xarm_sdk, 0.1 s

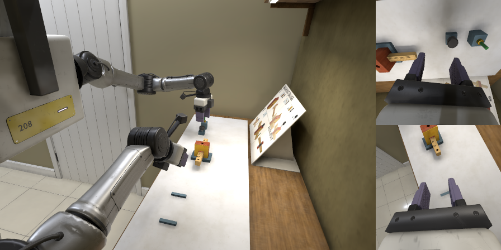R 442 87 163, 17 72 -67, 97 -23 0, 42. L 447 503 133, 4 1 -100, 25 97 2, 55. Base. Camera 603 -438 526, -22 88 -42, 97 25 3
right.set_servo_cartesian([442.0, 87.3, 163.0, 179.8, -48.1, 76.9])
right.set_gripper_position(383)
left.set_servo_cartesian([447.2, 503.5, 132.9, 178.8, 1.8, 165.6])
left.set_gripper_position(500)
base.move(0.0, 0.0, 0.0)

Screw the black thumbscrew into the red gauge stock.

right.set_servo_cartesian([442.0, 86.9, 162.7, 179.8, -48.1, 76.9])
left.set_servo_cartesian([443.7, 528.9, 113.9, 179.9, 0.0, 174.1])
base.move(-0.2, 0.0, 0.0)
